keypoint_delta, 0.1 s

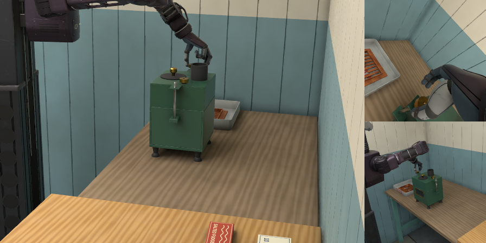R 64 409 1979, 0 100 0, 100 0 8, 48, tips 11 5 104, 20 66 105, 6 66 105, -8 34 55, -18 33 50. Base. Camera 683, 1 30 95, 100 -3 0

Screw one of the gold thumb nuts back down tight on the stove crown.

R517499504510501501493501499t502509500i500500500m500501500r500500499l500500500 B500500500
